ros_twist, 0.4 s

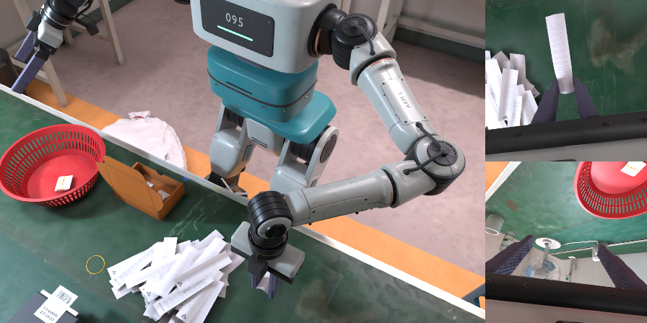R 457 -439 273, 58 -43 -70, 59 81 -1, 128. L 471 323 71, 0 0 -100, -9 100 0, 29. Base. Camera 797 526 881, -53 -41 -74, -61 79 -1

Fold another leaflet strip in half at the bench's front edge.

right_twist: {linear: {x: 0.000, y: 0.000, z: 0.000}, angular: {x: 0.00, y: 0.00, z: 0.00}}
right_gripper: {position: 0.128}
left_twist: {linear: {x: -0.102, y: 0.134, z: -0.089}, angular: {x: -0.01, y: -0.02, z: 0.07}}
left_gripper: {position: 0.028}
cmd_vel: {linear: {x: 0.000, y: 0.000}, angular: {z: 0.000}}
